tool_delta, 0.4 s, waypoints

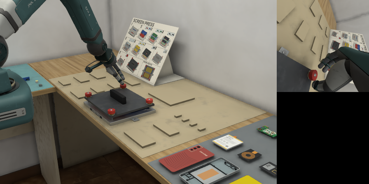R -93 489 1408, 50 87 6, -10 -1 99, 34, tips 15 22 124, 24 71 125, 6 71 125. Base. Camera 568, -1 36 93, 100 3 0

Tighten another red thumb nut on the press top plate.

R508502524499499501501t500500500i500500500m500501500 B500500500
